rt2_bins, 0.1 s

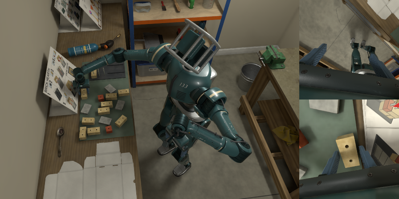R 523 -512 38, 1 -1 -100, 91 -42 1, 50. L 353 297 377, 0 0 -100, 0 -100 0, 110. Base. Camera 777 664 1478, -35 -48 -80, -83 56 2

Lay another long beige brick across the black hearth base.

0 128 128 128 128 128 128 189 128 128 128 128 128 128 0 128 128 128
